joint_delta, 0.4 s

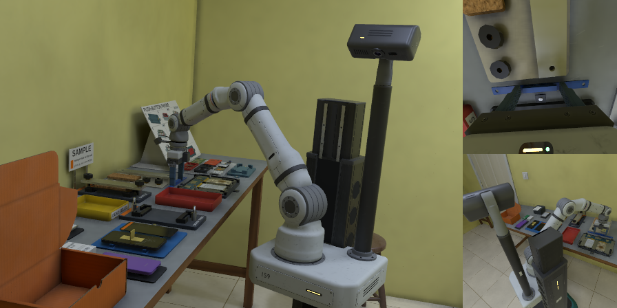R joints 102 38 80 0 62 -33, -65 -609 15, 0 0 -100, -93 -37 0, 80. Torso joints 294. Base. Camera 1366 634 502, -81 -56 -19, -58 81 7

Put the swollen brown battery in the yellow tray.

R513464505500531487488 B500500500
